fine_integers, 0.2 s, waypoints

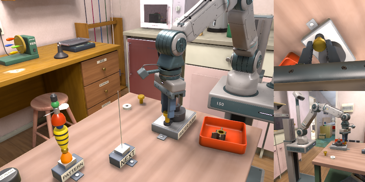R 622 -144 1041, 1 -1 -100, -56 -83 0, 28. Base. Camera 1187 114 1395, -76 -50 -41, -54 84 -3
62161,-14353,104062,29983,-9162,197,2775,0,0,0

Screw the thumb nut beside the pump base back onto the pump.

62087,-14274,104074,26875,-16304,89,0,-23,0,1
